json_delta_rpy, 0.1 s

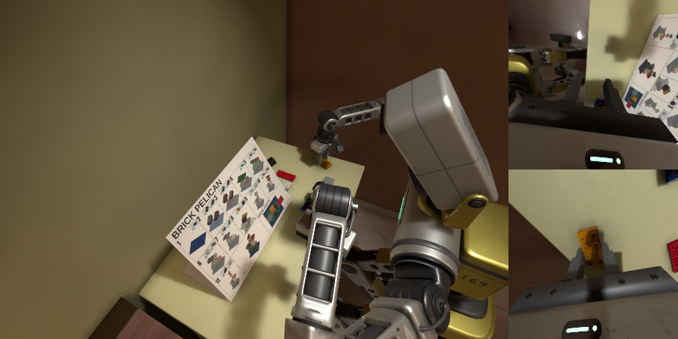R 406 -306 19, 0 0 -100, 35 94 0, 30. L 251 199 241, 0 0 -100, 99 -11 0, 39. Base. Camera 205 496 851, 38 -56 -73, -87 -49 -8

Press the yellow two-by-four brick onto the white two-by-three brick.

{"right": {"position": {"x": 0.2, "y": -0.1, "z": 4.0}, "rotation": {"roll": 0.0, "pitch": 0.0, "yaw": -0.3}, "grip": 0.00}}
